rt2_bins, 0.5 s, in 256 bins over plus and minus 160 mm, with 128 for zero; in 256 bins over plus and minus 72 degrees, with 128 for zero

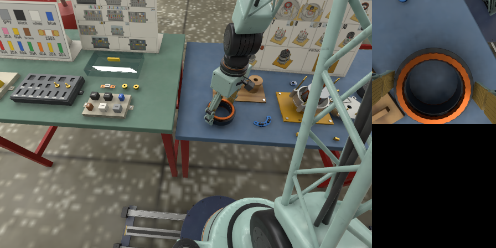R 509 89 830, -1 1 -100, -77 64 1, 144. Base. Camera 49 215 1443, 53 3 -85, 7 -100 0

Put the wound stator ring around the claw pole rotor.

0 128 128 127 128 128 128 82 128 128 128
